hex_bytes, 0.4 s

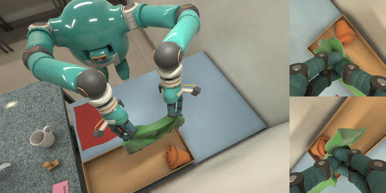R -85 515 110, 26 90 -35, -88 37 30, 0, tips 0 -7 145, 12 3 146, -12 4 147. L 85 512 187, 18 93 -33, -38 -24 -89, 0, tips 0 3 144, 12 -3 146, -12 2 145. Base. Camera 833, -5 89 45, 100 5 0

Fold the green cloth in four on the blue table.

8497C58308218137FFFEC80080080080080080080080080083385282A7CD8167F7FFB800800800800800800800800800800800800
